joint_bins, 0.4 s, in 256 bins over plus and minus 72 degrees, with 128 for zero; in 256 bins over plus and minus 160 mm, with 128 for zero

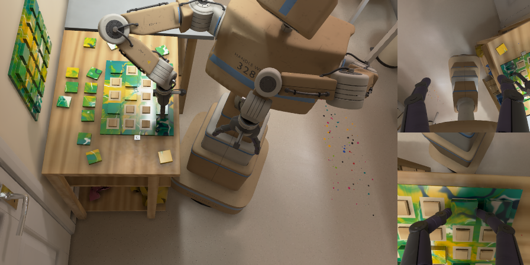R joints 97 52 -138 140 -56 -29 143, 197 -324 27, 0 0 -100, 91 42 0, 45, tips 0 -31 146, 0 31 147. L joints 131 -12 -107 80 -71 43 -87, 347 -3 297, 0 0 -100, 0 -100 0, 126, tips 0 75 146, 0 -74 147. Torso joints 523. Base. Camera 892 -63 1328, -45 -6 -89, -38 92 14

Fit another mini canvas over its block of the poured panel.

127 128 129 128 127 128 128 61 128 121 129 128 138 130 128 128 128 128 128 128 128 255 128 128 128 128 128 128 127 128 128 128
